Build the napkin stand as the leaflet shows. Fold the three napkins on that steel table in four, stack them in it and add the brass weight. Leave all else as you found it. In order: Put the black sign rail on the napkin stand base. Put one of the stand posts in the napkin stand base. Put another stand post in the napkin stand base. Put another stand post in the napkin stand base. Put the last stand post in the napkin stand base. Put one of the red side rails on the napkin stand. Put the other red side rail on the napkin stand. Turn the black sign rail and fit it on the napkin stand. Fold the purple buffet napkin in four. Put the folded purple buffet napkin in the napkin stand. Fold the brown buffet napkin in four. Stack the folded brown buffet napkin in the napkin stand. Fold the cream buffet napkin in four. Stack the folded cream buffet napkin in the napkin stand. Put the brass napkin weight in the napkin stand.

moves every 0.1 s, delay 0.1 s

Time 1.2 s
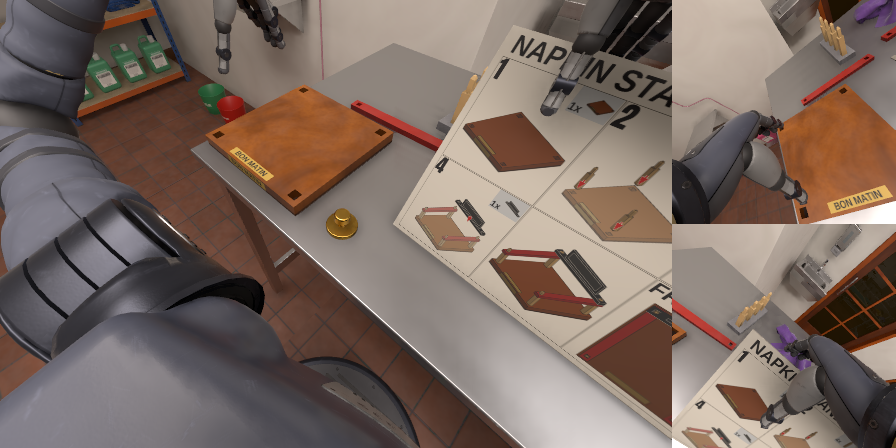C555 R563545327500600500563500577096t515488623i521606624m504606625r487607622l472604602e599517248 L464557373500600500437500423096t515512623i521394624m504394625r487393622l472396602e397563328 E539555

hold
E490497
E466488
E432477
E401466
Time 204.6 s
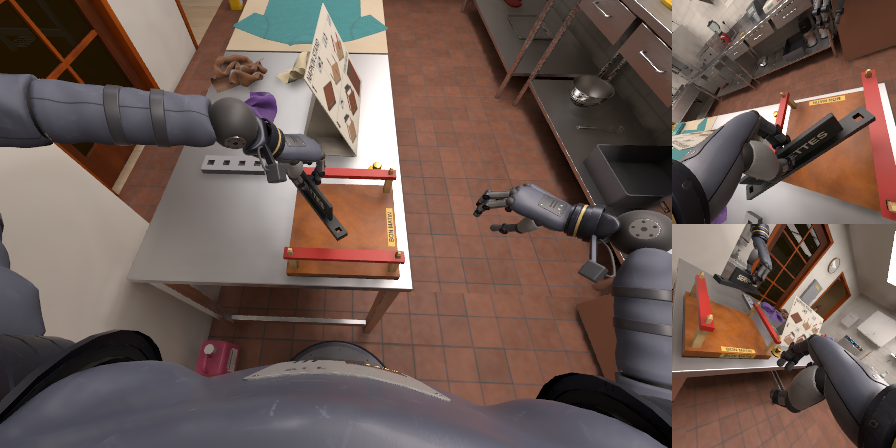C560 R581632326469591528433458561034t515522625i524571626m506572625r490540566l479539560e603621226 L483625345500600500415500448004t515465624i524446625m506446626r490458556l478458551e391551308 E505560

L494500499501511499500
L494500499501511499500t500492498i499504498
L494500499501511500500
L494500499501511500500
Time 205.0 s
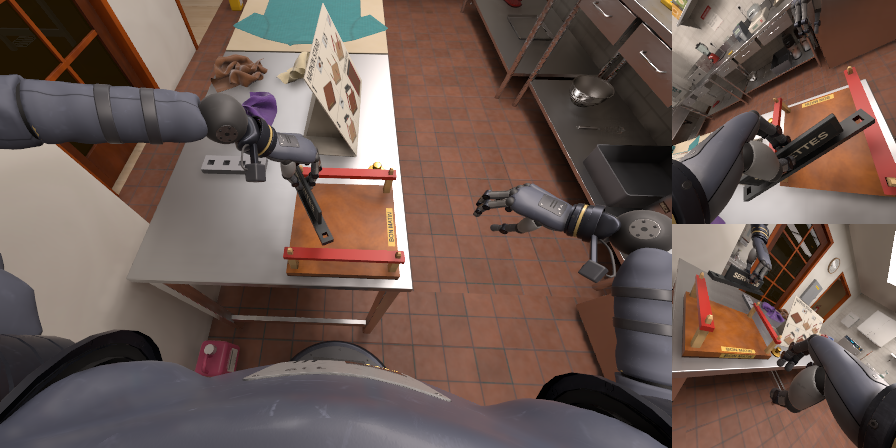C560 R581632326469591528433458561034t515522625i524571626m506572625r490540566l479539560e603621226 L481625345502600502407502463004t515465624i524446626m506447625r490457556l478458551e389551307 E505560

L494500499501511499500
L494500499501511499500
L494500499501511499500
L494500499501511500500
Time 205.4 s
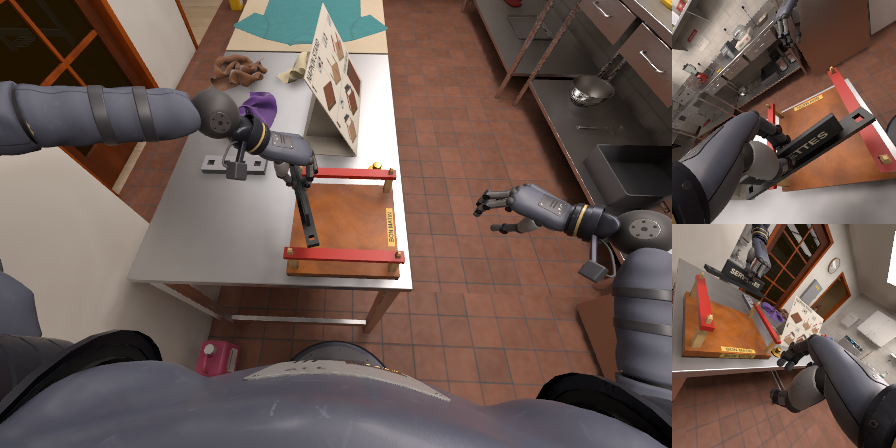C560 R581632326469591528433458561034t515522625i524571626m506572625r490540566l479539560e603621226 L478625345503600503402504478004t515465624i524446625m506446625r490457556l478458551e387553305 E505560

L494500499501512500500
L495500499501511499500
L495501499501511499500
L495502499501510499500
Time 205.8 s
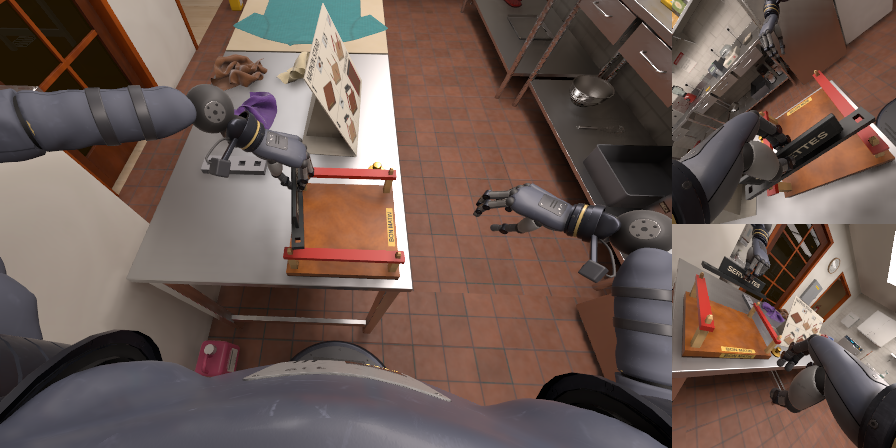C560 R581632326469591528433458561034t515522625i524571626m506572625r490540566l479539560e603621226 L476625345505600504400505497004t515465624i524446625m506446625r490457556l478458551e385556304 E505560

L496503499501508499500e500503500
L497506499501505500500
L498508500
L499508500
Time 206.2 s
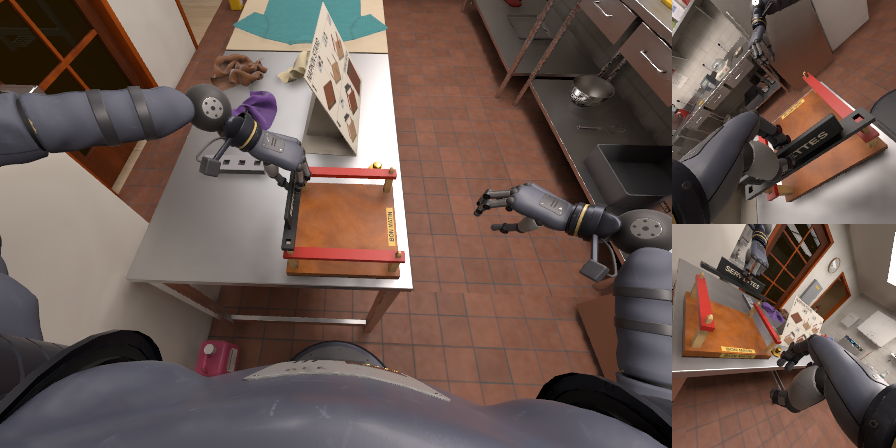C560 R581632326469591528433458561034t515522625i524571626m506572625r490540566l479539560e603621226 L474627344506600505400506508004t515465624i524446625m506446625r490457556l478458551e385558304 E505560

L500506500
hold
L500501500
hold
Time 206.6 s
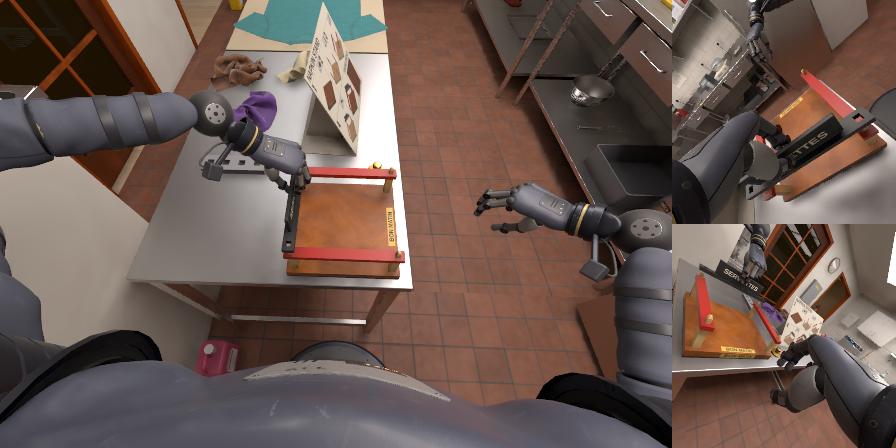C560 R581632326469591528433458561034t515522625i524571626m506572625r490540566l479539560e603621226 L474629344506600505400506508004t515465624i524446625m506446625r490457556l478458551e386559304 E505560

hold
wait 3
L500500499
L499501499499500500500
L499502499
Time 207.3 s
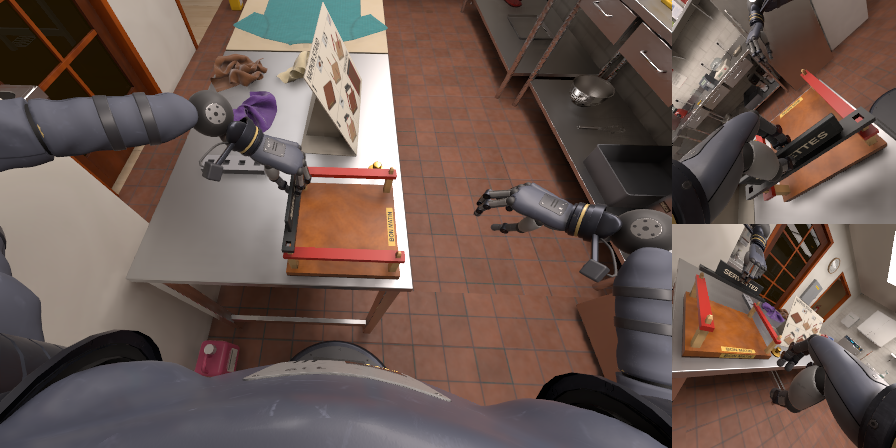C560 R581632326469591528433458561034t515522625i524571626m506572625r490540566l479539560e603621226 L474629344506600505400506508004t515465624i524446625m506446625r490457556l478458551e386559304 E505560

L499502500499500500500
L499502500499500500500
L499503500499500499500
L500503499
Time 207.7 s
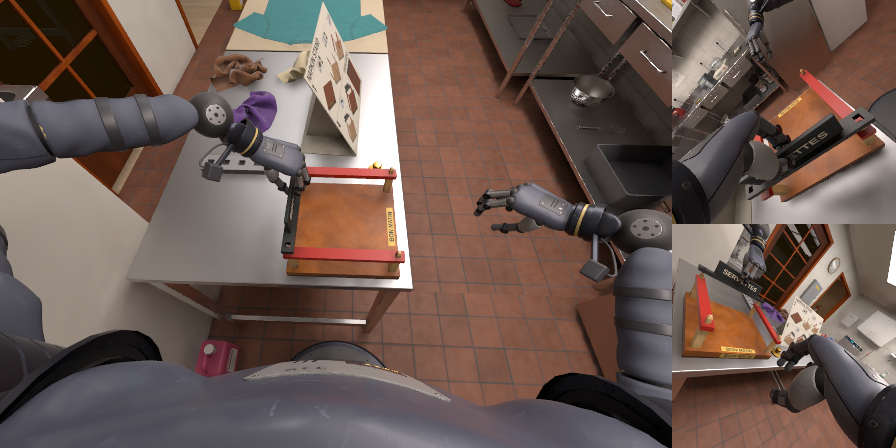C560 R581632326469591528433458561034t515522625i524571626m506572625r490540566l479539560e603621226 L474630344506600503400506508004t515465624i524446625m506446625r490457556l478458551e386560304 E505560

L500503499
L500503499
L500504500
L500503500
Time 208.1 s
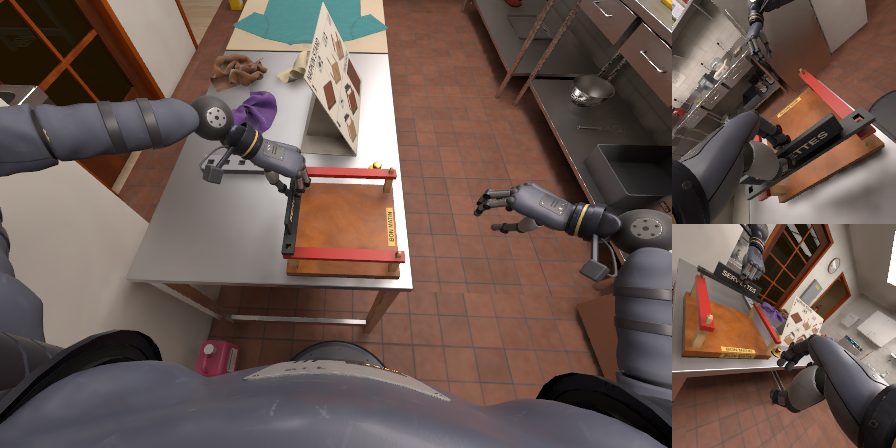C560 R581632326469591528433458561034t515522625i524571626m506572625r490540566l479539560e603621226 L474632344507600503401507507004t515465624i524446625m506446625r490457556l478458551e386561304 E505560

L500503500t501491497
L500503500
L500503500
L500504500
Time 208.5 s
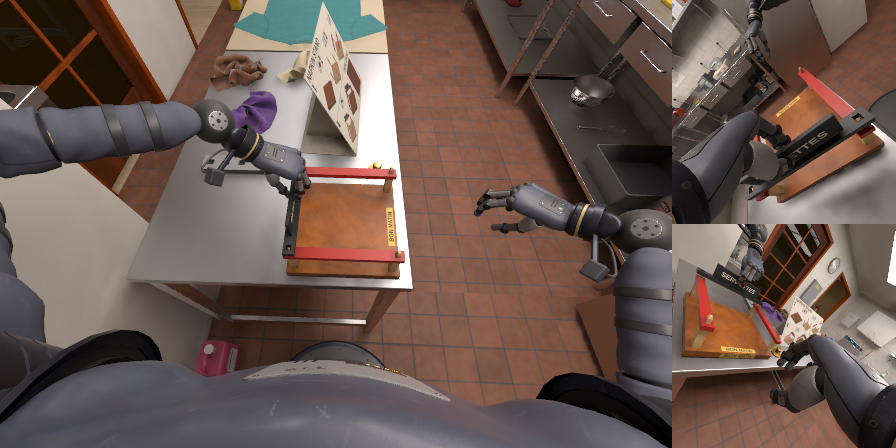C560 R581632326469591528433458561034t515522625i524571626m506572625r490540566l479539560e603621226 L473634344507600502401507508004t515465624i524446625m506446625r490457556l478458551e386562304 E505560

L500505500
L500506500
L500506500
L500505500
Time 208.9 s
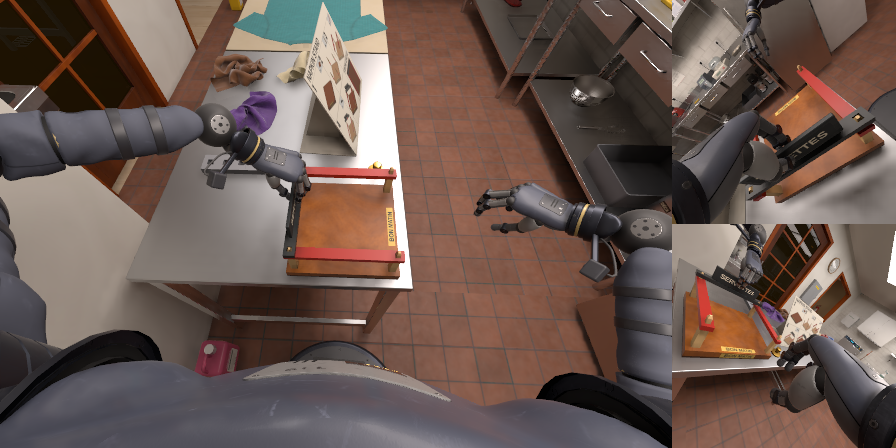C560 R581632326469591528433458561034t515522625i524571626m506572625r490540566l479539560e603621226 L474636344507600502401507507004t515465624i524446625m506446626r490457556l478458551e386563304 E505560

L500503500
hold
hold
hold
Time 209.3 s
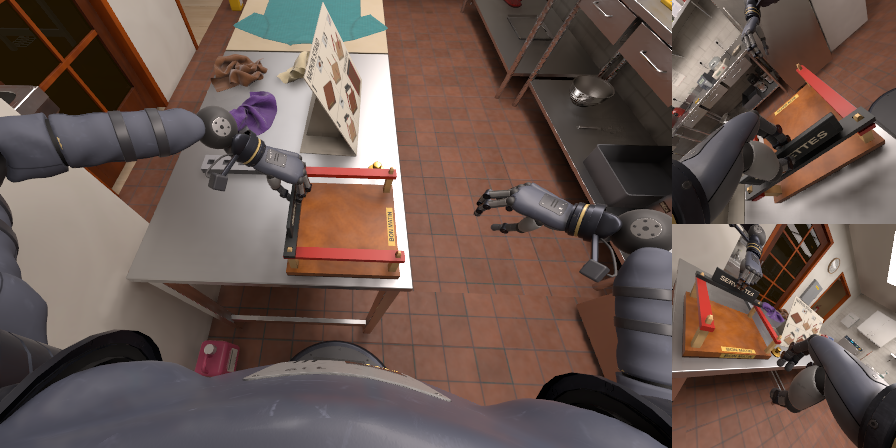C560 R581632326469591529433458561034t515522625i524571626m506572625r490540566l479539560e603621226 L474637344507600503401507507003t515465624i524446625m506446625r490457556l478458551e387564305 E505560

L499501499t500496499i499502499m500502499
L499500499t499500500i500500501m500500501
Lt500502500i500499500m500499500
Lt500503500i500497500m500497500
Lt500504500i500495500m500496499
Lt500507500i500490500m500489500r500501502l500501501
Lt500511500i500486500m500485500r500500504l501502505
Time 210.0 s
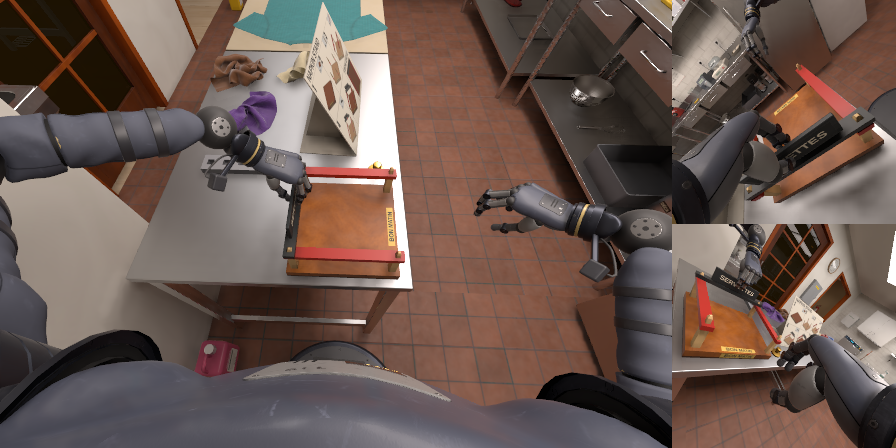C560 R581632326469591528433458561034t515522625i524571626m506572625r490540566l479539560e603621226 L473637344507600503401507508010t515468624i524442626m506443626r490457556l478458551e386564304 E505560

Lt500508500r500501504l500501503
Ll501502505
Lr500503504l500500503
L500499500t500502501i500498500m500498500r500502504
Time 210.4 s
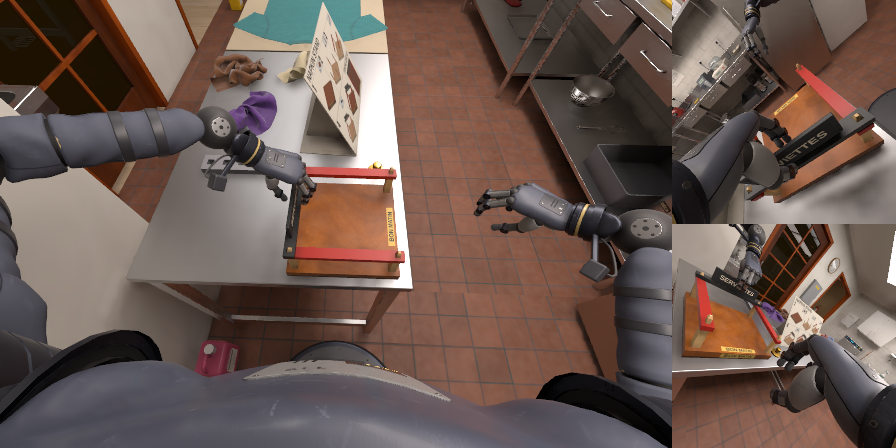C560 R581632326469591528433458561034t515522625i524571626m506572625r490540566l479539560e603621226 L473637344507600503401507508034t515478624i524429626m506429626r490458560l478460555e386564304 E505560

L500495500t500508501i500492500m500492500r500501505l500500502
L500490500t500508500r500500502e500492501
L500484500r500500502
L500480500l501500501
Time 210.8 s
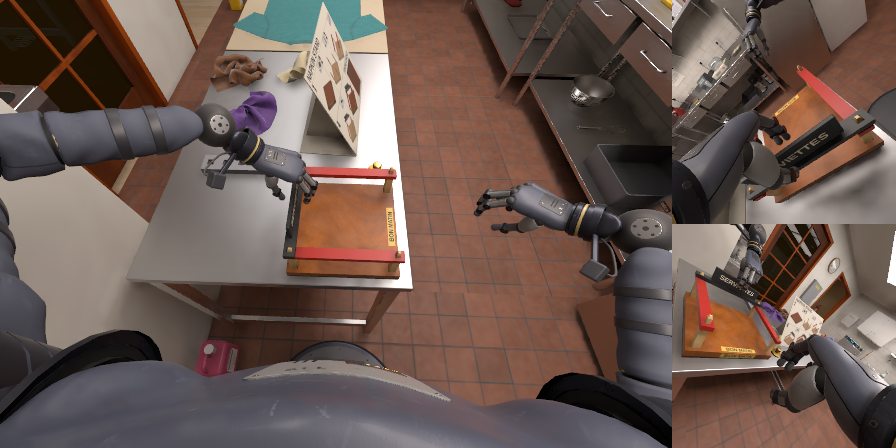C560 R581632326469591528433458561034t515522625i524571626m506572625r490540566l479539560e603621226 L473635344507600503401507508046t515484625i524422626m507422626r490460565l478460558e386562304 E505560

L499478501
L497479502499499500500l501501501
L493483506499494500500
L490488508499489501500
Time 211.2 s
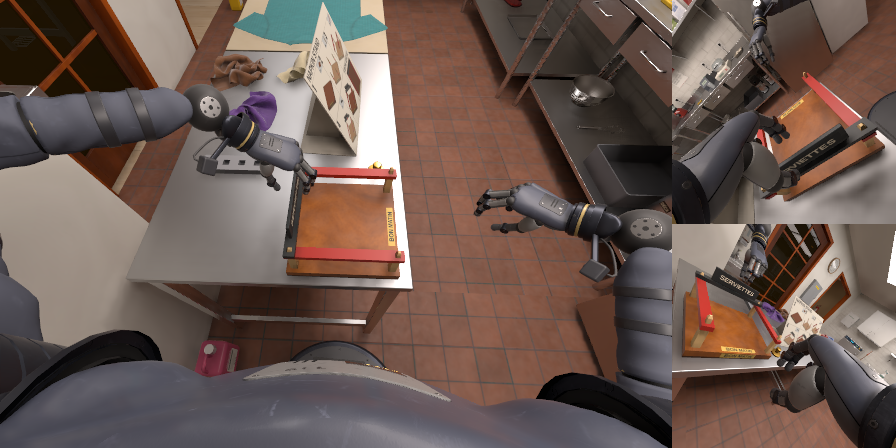C560 R581632326469591528433458561034t515522625i524571626m506572625r490540566l479539560e603621226 L473626345507600502400507507050t515486624i524421626m507420626r490460566l479460559e385558303 E505560

L487492510499486501500
L486496511499485501500e492491493
L484498513499484501500e493491492
L484498514500483501500e493493492
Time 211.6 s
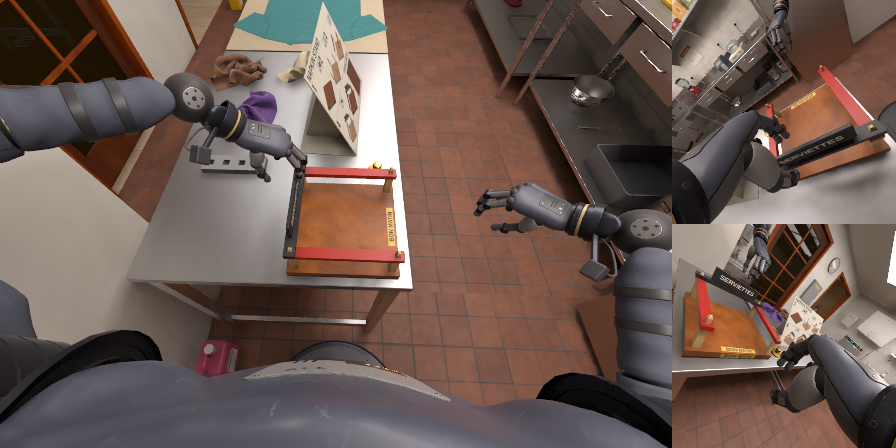C560 R581632326469591528433458561034t515522625i524571626m506572625r490540566l479539560e603621226 L468622349505600502401505487051t515486624i524421626m507420626r490460566l479461560e381555300 E505560

L484498514500483501500e493495492
L484498513499484501500e494494493
L484498513499484500500e495494494
L483498514499483501500e496494495
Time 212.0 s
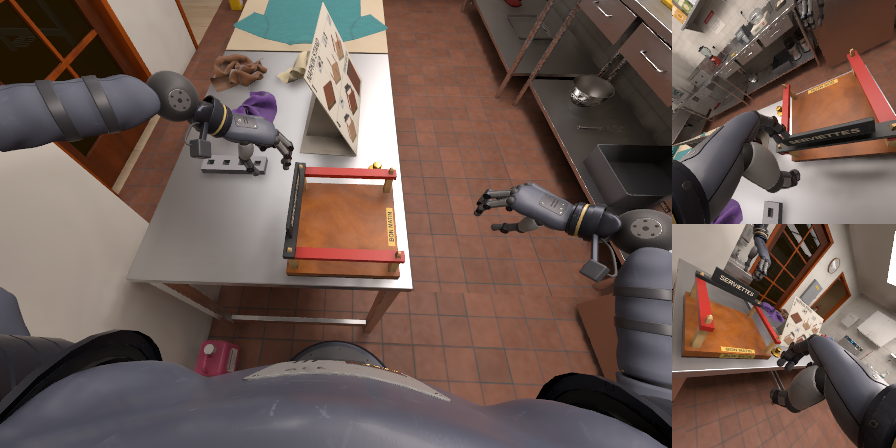C560 R581632326469591529433458561034t515522625i524571626m506572625r490540566l479539560e603621226 L461622355503600502407504463051t515486624i524421626m507420626r490460566l479461560e379553297 E505560

L483498514499483501500e497492495
L484498514500484501500
L484497513500484501500
L484497513500484501500
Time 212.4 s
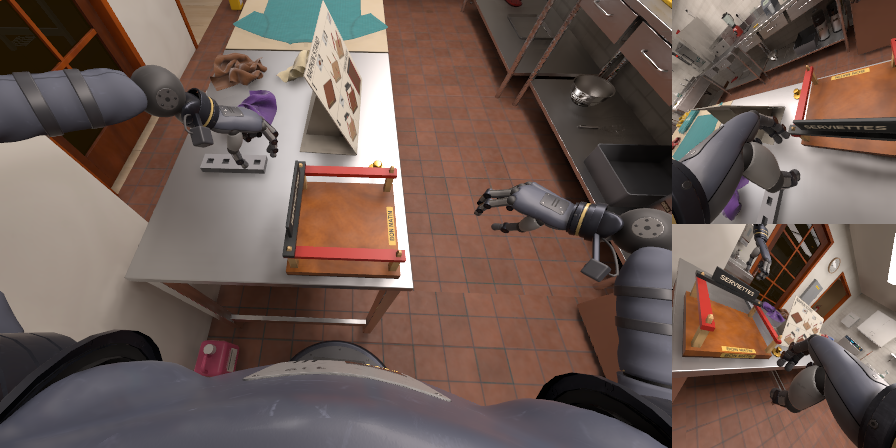C560 R581631326469591528433458561034t515522625i524571626m506572625r490540566l479539560e603621226 L453619361502600501419503441051t515486624i524421626m507420626r490460566l479461560e377548295 E505560

L483499513499483501500
L483498513499483501500
L484498514499484501500
L485498513499484501500
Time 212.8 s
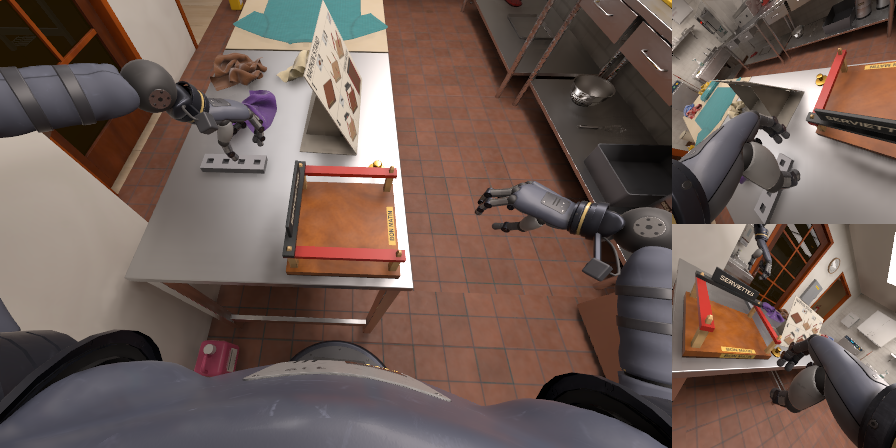C560 R581630326469591528433458561034t515522625i524571626m506572625r490540566l479539560e603621226 L447619366501600501434501425051t515486624i524421626m507420626r490460566l479461560e377547294 E505560

L488498510500487501500
L491499507500491500500
L495499504500495500500
hold
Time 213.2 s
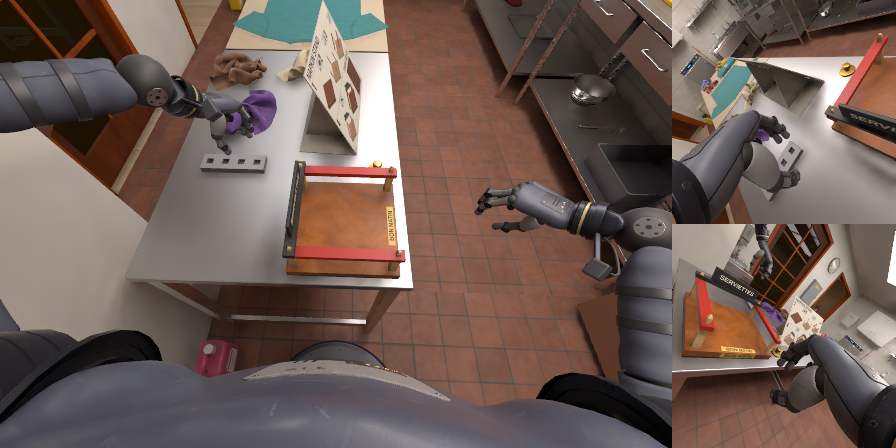C560 R581631326469591528433458561034t515522625i524571626m506572625r490540566l479539560e603621226 L441618371500600500452500412051t515486624i524421626m507420626r490460566l479461560e377546294 E505560

L500500500
hold
hold
L499500499
L498500499 B500500498
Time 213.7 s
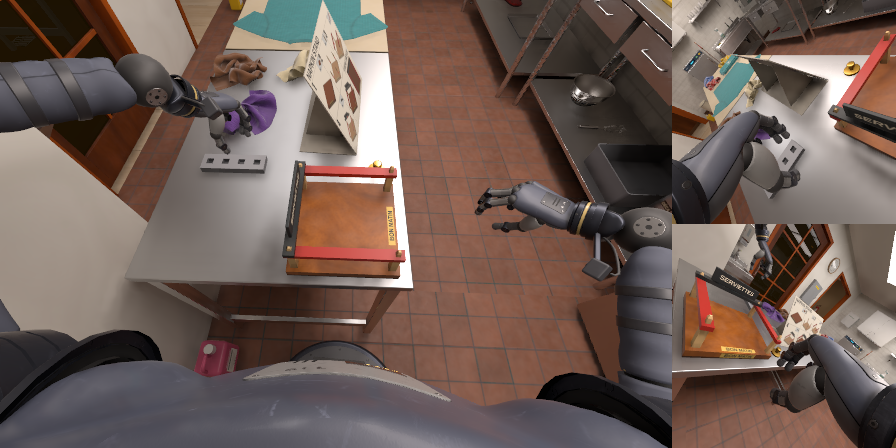C560 R581631326469591528433458561034t515522625i524571626m506572625r490540566l479539560e603621226 L440618372500600500454500411051t515486624i524421626m507420626r490460566l479461560e377546294 E505560

R501500499 L498500498 B501500496
R503500497 L498500498500499500500 B501500493
R504500497500501501500 L496500497 B502500491
R504500497 L494499495500499500500 B502500489
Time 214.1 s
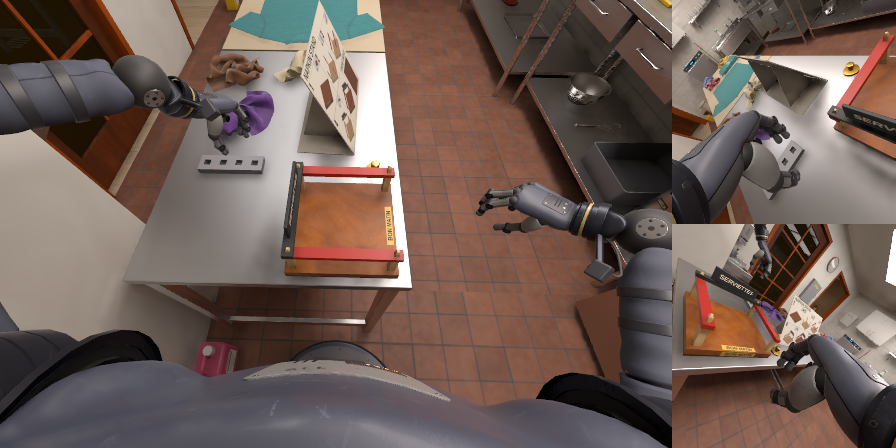C560 R582631325469591529433458561034t515522625i524571626m506572625r490540566l479539560e603620226 L439618371500600500455500411051t515486624i524421626m507420626r490460566l479461560e376547292 E505560

R503500497500501500500 L491499494500498500500 B502500488
R503500497 L489500493 B502500486
R503499497500501500500 L487500491500498500500 B503500484
R503500498500501500500 L485500491499497500500 B504500483
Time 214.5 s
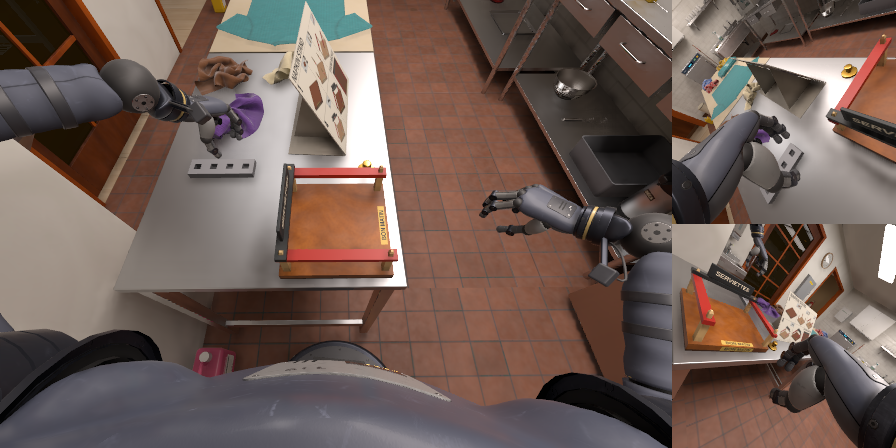C560 R583630324469591529434458562034t515522625i524571626m506572625r490540566l479539560e603620224 L435618368500600500456500410051t515486624i524421626m507420626r490460566l479461560e373547289 E505560

R503500498500501500500 L484500490499497500500 B504500482
R502501498 L483500489500497500500 B504500480
R502500498500501500500 L482500487500496501500 B504500478
R502499498 L480500485500496501500 B504500478
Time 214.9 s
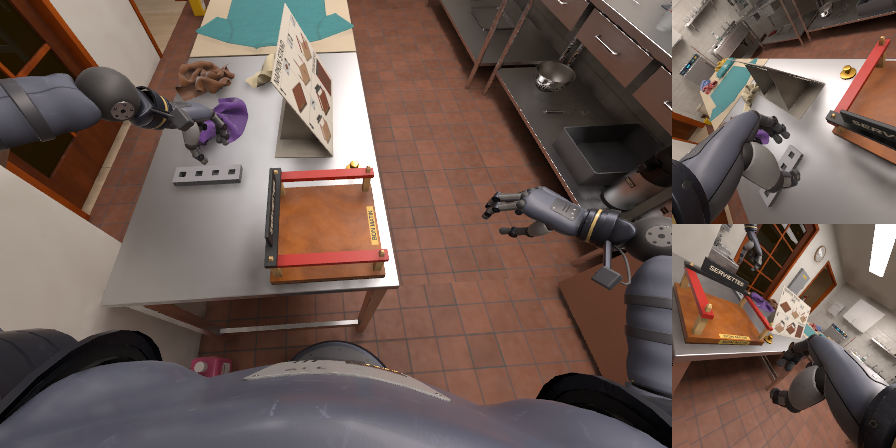C560 R584631323469591529435458563034t515522625i524571626m506572625r490540566l479539560e603620223 L428618363500600500461500408051t515486624i524421626m507420626r490460566l479461560e369549281 E505560

R502500498 L479500485500496500500 B504500478
L478500484500495500500 B504500477
R501500499 L478500483500495500500 B504500476
L478500483500496500500 B505500476
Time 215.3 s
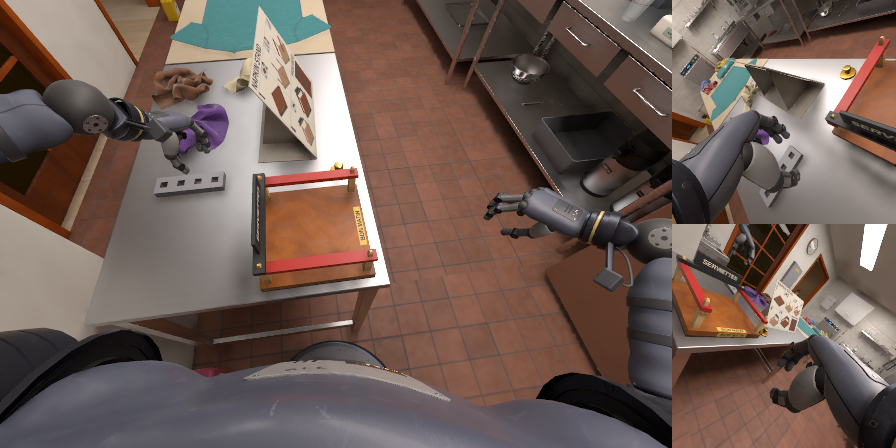C560 R585631323470591530435458563034t515522625i524571626m506572625r490540566l479539560e603620223 L418618357499600500468500405051t515486624i524421626m507420626r490460566l479461560e364551271 E505560

R501500499 L478500482500496500500 B505500476
L478500481499495500500 B504500476
L478500481499495500500 B504500476
L479499480500495500500 B505500477
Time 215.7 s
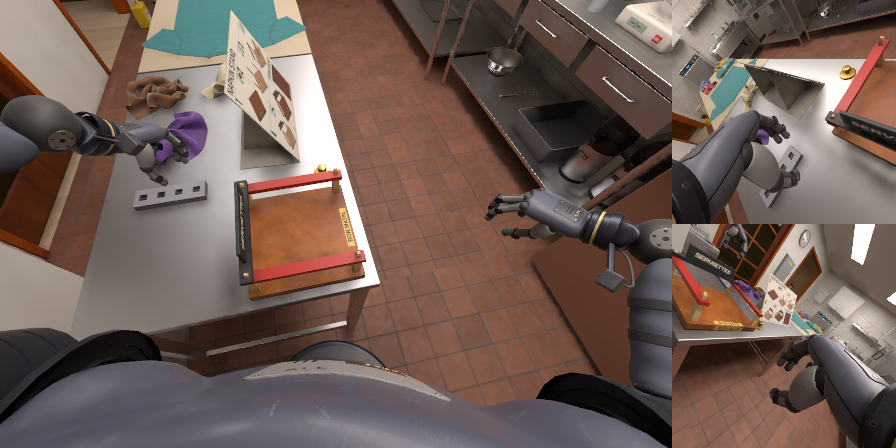C560 R585631322470591530435458563034t515522625i524571626m506572625r490540566l479539560e603620222 L409618349500600499474499403051t515486624i524421626m507420626r490460566l479461560e361555258 E505560

R499500500 L479500480500495500500 B504500478
R499500502 L480501481500496500500 B504500479
L481500482500496500500e500511472 B504500480
R499499501 L482500482500496500500 B504500481
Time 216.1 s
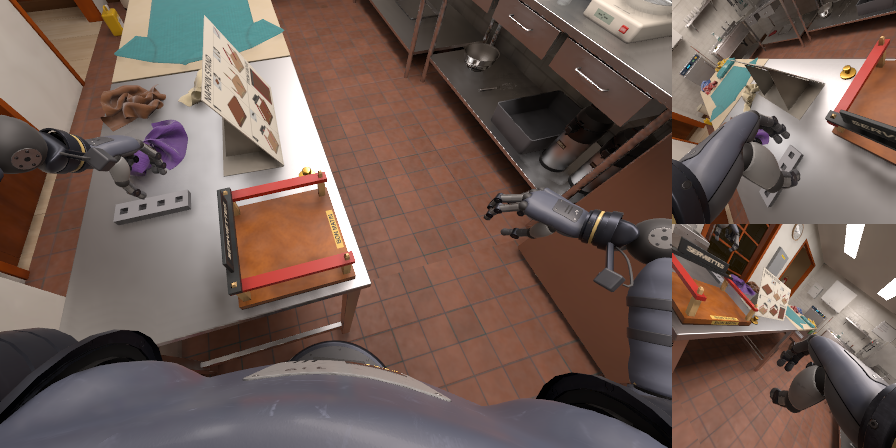C560 R585631323470591530435458563034t515522625i524571626m506572625r490540566l479539560e603620222 L400618340500600500481500402051t515486624i524421626m507420626r490460566l479461560e359558246 E505560

R498500502 L483500483500496500500 B503500482
R498500502 L484500483499496500500 B503500484
R498500501500499500500 L486500484499496500500 B503500486
R497500502 L487500485500497500500 B502500487
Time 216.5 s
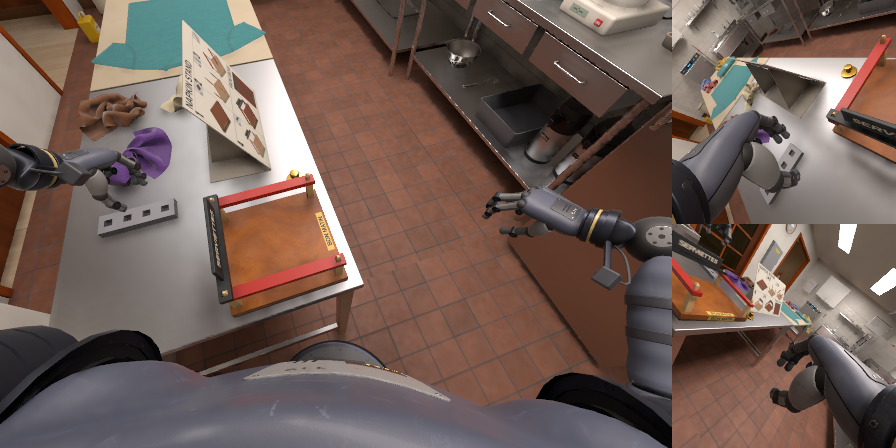C560 R584630323470591530435458563034t515522625i524571626m506572625r490540566l479539560e603620223 L393618333500600499487499401051t515486624i524421626m507420626r490460566l479461560e360562235 E505560

R497500503500499500500 L489500487500497500500 B502500489
R497500502 L491500489500497500500 B502500491
R497500502500499500500 L492500491e503505487 B501500493
R496500503 L493500492500499500500e503505489 B501500495
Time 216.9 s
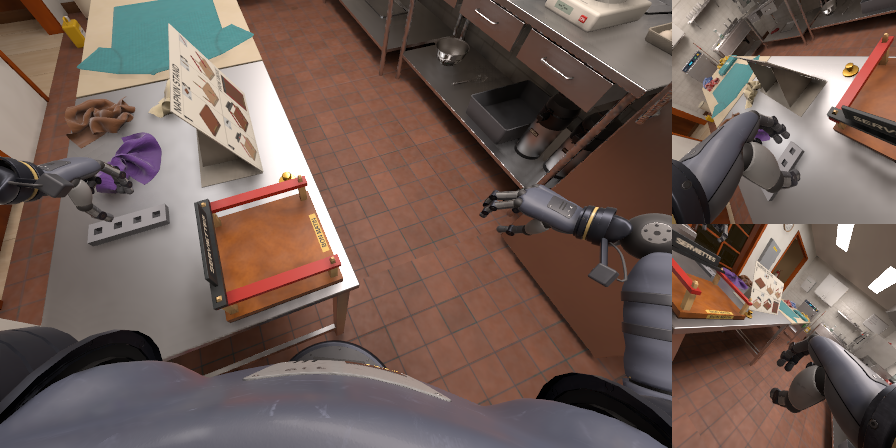C560 R583631324469591529434458562034t515522625i524571626m506572625r490540566l479539560e603620224 L388618328500600500491500400051t515486624i524421626m507420626r490460566l479461560e361564228 E505560

R496500503500499500500 L494500493500498500500e503505493
R496499503500499500500 L495500495
R497500503500499500500 L497500497
R498500502 L498500498500499500500
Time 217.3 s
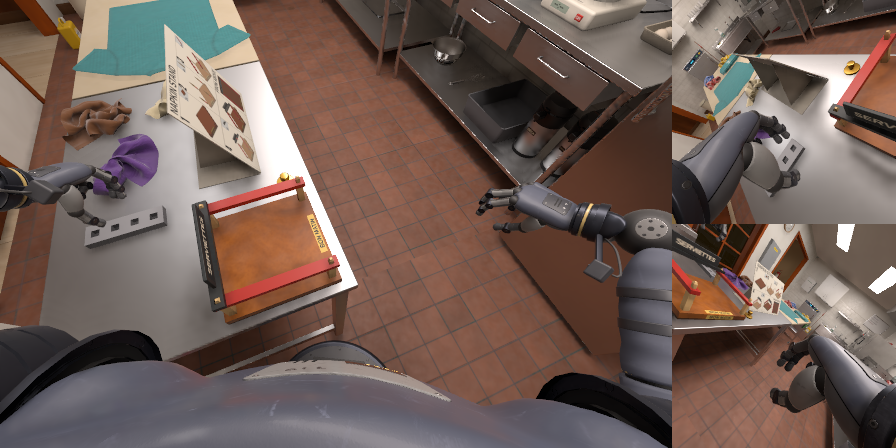C560 R581630326469591529433458561034t515522625i524571626m506572625r490540566l479539560e603620225 L386618325500600500493500400051t515486624i524421626m507420626r490460566l479461560e363566224 E505560

hold
hold
hold
R500504500e500504500 L500504500e500504500
R500512500e500512500 L500512500e500512500
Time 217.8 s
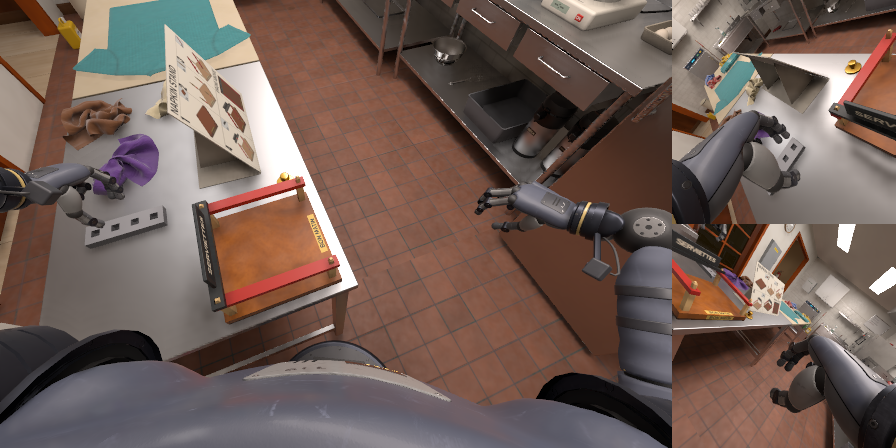C560 R581630326469591529433458561034t515522625i524571626m506572625r490540566l479539560e603621226 L385618325500600500494500400051t515486624i524421626m507420626r490460566l479461560e363566223 E505560

R500520500e500519500 L500520500e500519500
R500525500e499522499 L500525500e500521500
R500526500e498522499 L500526500e500520500
R500523500e499521500 L500522500e500520500
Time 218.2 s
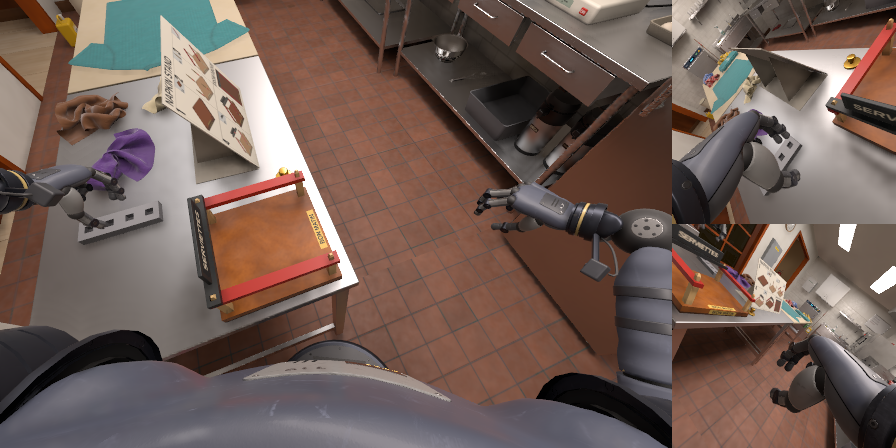C560 R581632326469591529433458561034t515522625i524571626m506572625r490540566l479539560e603621226 L385619325500600500494500400051t515486624i524421626m507420626r490460566l479461560e363566224 E505560

R500520500e500520500 L500519500e500520500
R500518500e501520500 L500518500e500520500
R500514500e502519501 L500514500e500521500
Re502511501 L500507500e500514499
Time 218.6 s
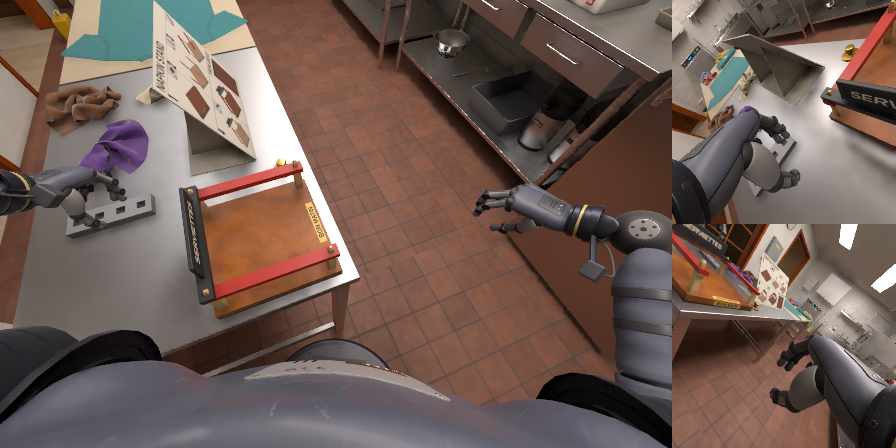C560 R581632326469591529433457561034t515522625i524571626m506572625r490540566l479539560e603621226 L385619325500600500494500400051t515486624i524421626m507420626r490460566l479461560e363566224 E505560

hold
hold
hold
hold
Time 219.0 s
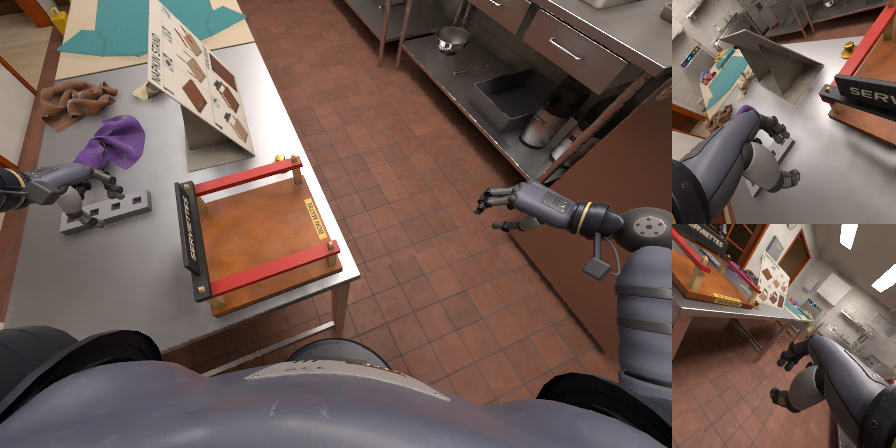C560 R581630326469591529433458561034t515522625i524571626m506572625r490540566l479539560e603621226 L385618325500600500494500400051t515486624i524421626m507420626r490460566l479461560e363566224 E505560

L495501507500497500500t500496500i500505500m500505500
L489501516500493500500t500495500i500506500
L482502525500488500500t500495500i500506500m500506500
L476503531500485500500t500496500
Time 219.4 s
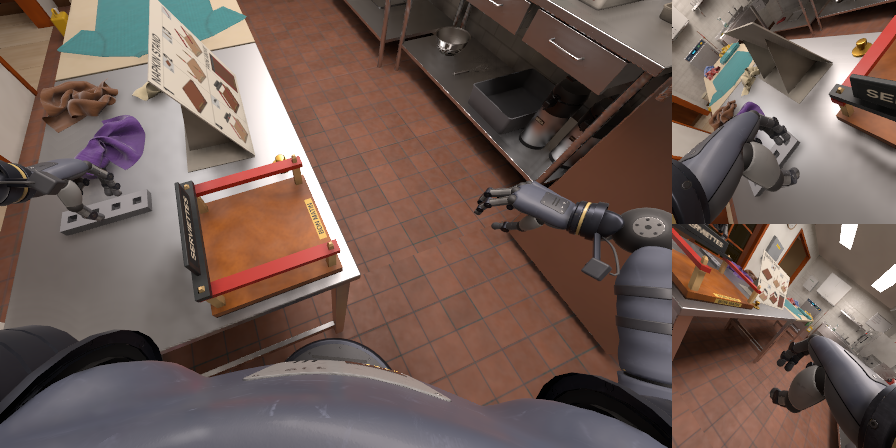C560 R581631326469591529433458561034t515522625i524571626m506572625r490540566l479539560e603621226 L382618329500600500501500400042t515483624i524426626m507425626r490460566l479461560e362565227 E505560

L474503534500484500500i499503499m500502499r500500499
L474503535501483500500t501492499i499504499m500504499r500499498l500499498
L475503534501483501500t500499500i500499500m499500500r500499500l500499500
L475503534500483501500m500499500
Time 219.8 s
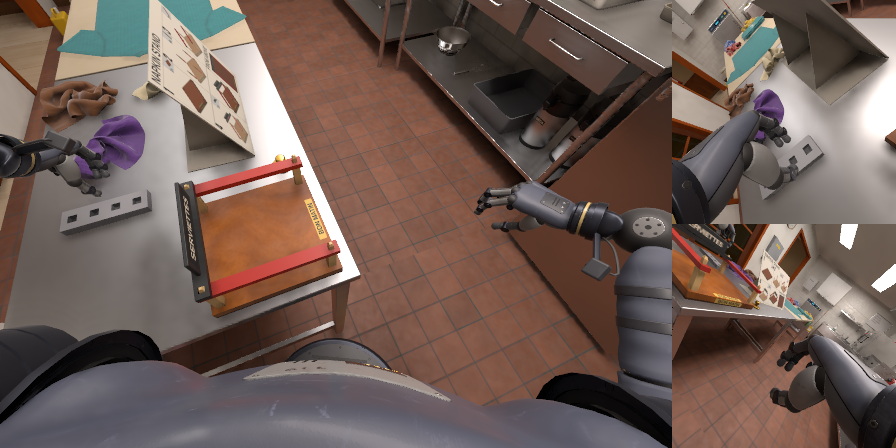C560 R581631326469591529433458561034t515522625i524571626m506572625r490540566l479539560e603621226 L371620344501600500526500403032t515477624i523430625m506429625r490460565l479461559e360561241 E505560

L474503534500484500500r500500501l500501501
L474504534500484500500
L475505534500483501500
L477507533501483501500
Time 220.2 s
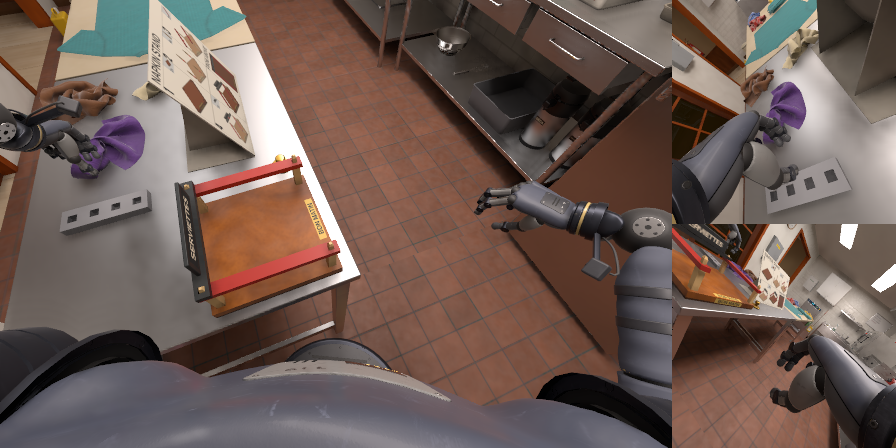C560 R581631326469591529433458561034t515522625i524571626m506572625r490540566l479539560e603621226 L360621359501600500549499413037t515479624i524427626m506427625r490460566l479461560e361555257 E505560

L480511531501484501500
L482515530500484500500
L483518529500483500500
L485519528500484501500
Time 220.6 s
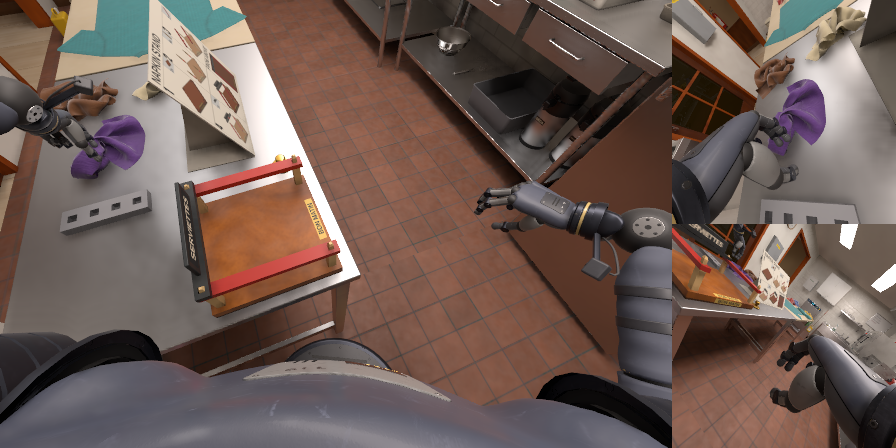C560 R581631326469591529433458561034t515522625i524571626m506572625r490540566l479539560e603621226 L351627373501600500569499427037t515479624i524427626m506427625r490460566l479461560e366553276 E505560

L488517523500487501500
L492512516501491500500
L496506507501495500500
hold
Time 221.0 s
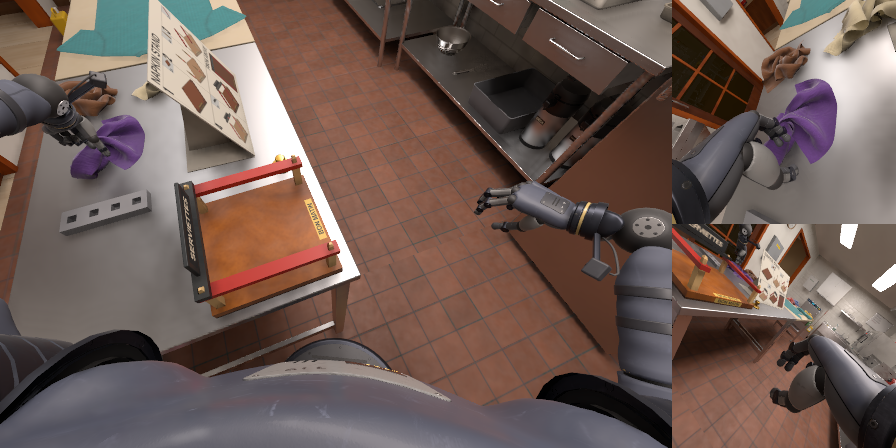C560 R581631326469591529433458561034t515522625i524571626m506572625r490540566l479539560e603621226 L346633381501600500580500440037t515479624i524427626m506427625r490460566l479461560e374555291 E505560

R500500499
L500499500
L500500501
L499506504500499500500
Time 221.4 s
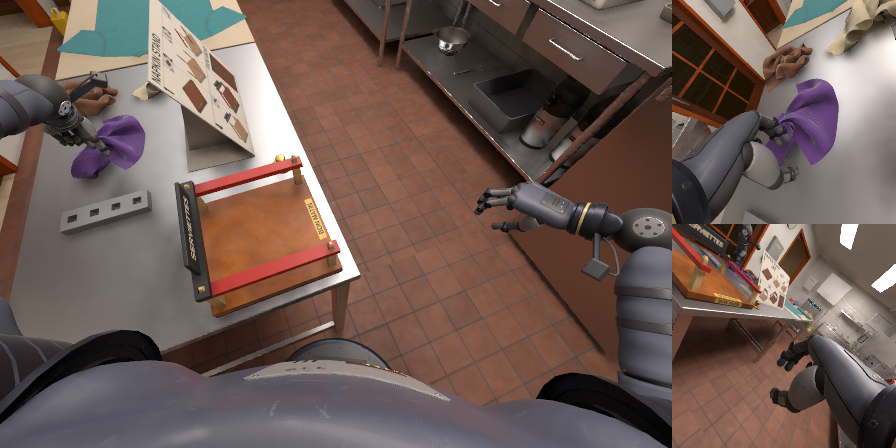C560 R581631326469591529433458561034t515522625i524571626m506572625r490540566l479539560e603621226 L346633382500600500581500441037t515479624i524427626m506427625r490460566l479461560e375556292 E505560

L497512506499498500500
L495519510499497500500
L494524513500497501500
L495526514500497501500
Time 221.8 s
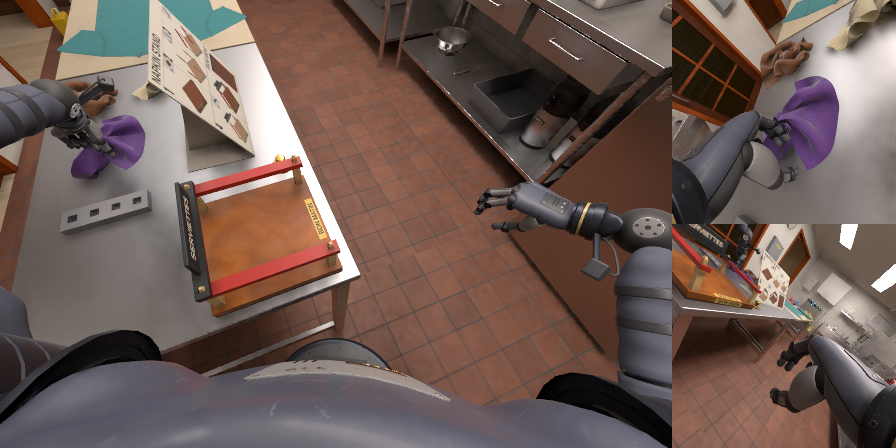C560 R581631326469591529433458561034t515522625i524571626m506572625r490540566l479539560e603621226 L344639385500600500583499444037t515479624i524427626m506427625r490460566l479461560e379559297 E505560

L496523511500497500500
L497517506
L498511502
L499508500
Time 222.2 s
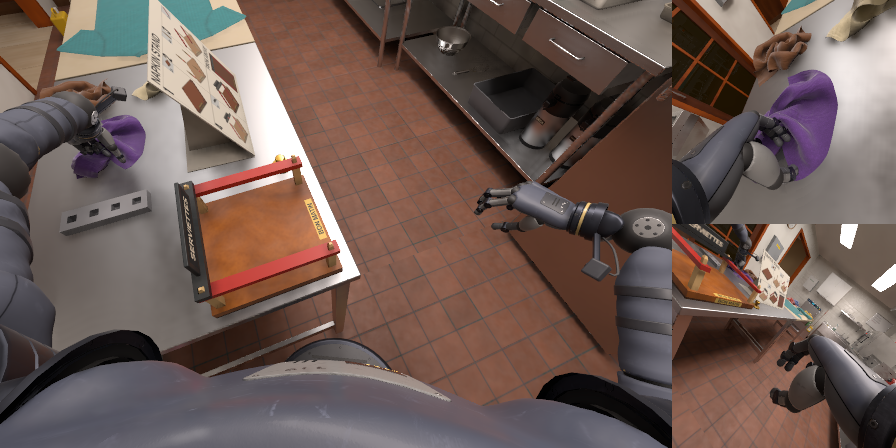C560 R581631326469591529433458561034t515522625i524571626m506572625r490540566l479539560e603621226 L343648389500600499584499446037t515479624i524427626m506427625r490460566l479461560e388569305 E505560

L500508500
L500506500
L500504501
L500503500m500500501
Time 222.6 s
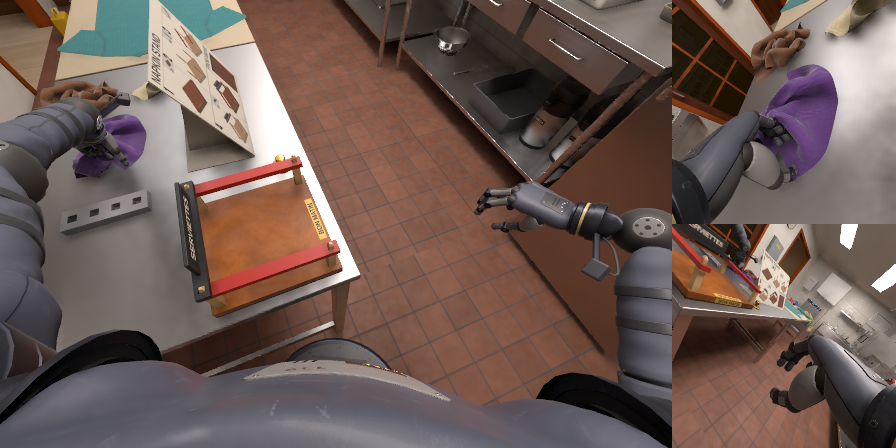C560 R581631326469591529433458561034t515522625i524571626m506572625r490540566l479539560e603621226 L343651389500600500584500446037t515479624i524427626m506427625r490460566l479461560e391573306 E505560

L501502500500499500500
hold
hold
L500502499
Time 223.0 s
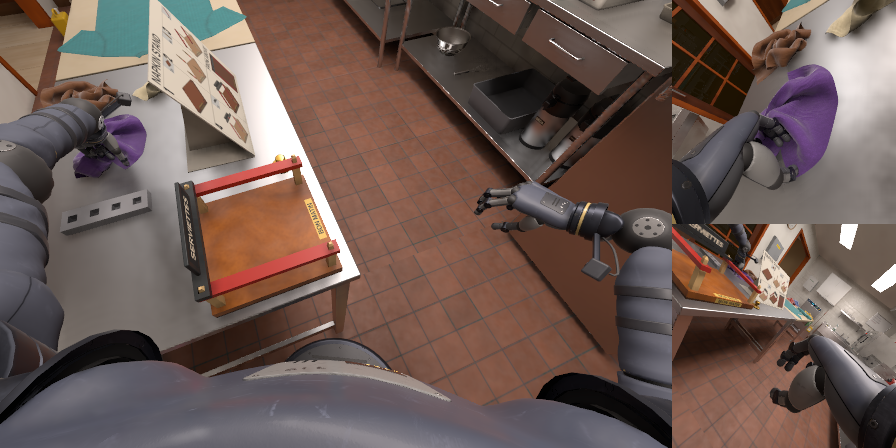C560 R581631326469591529433457561034t515522625i524571626m506572625r490540566l479539560e603621226 L343651390500600500585500447037t515479624i524427626m506428625r490460566l479461560e391573307 E505560

hold
hold
hold
Lm500499500
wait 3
Lt500499500i500502500
Lt500495500i500506500m500504501
hold
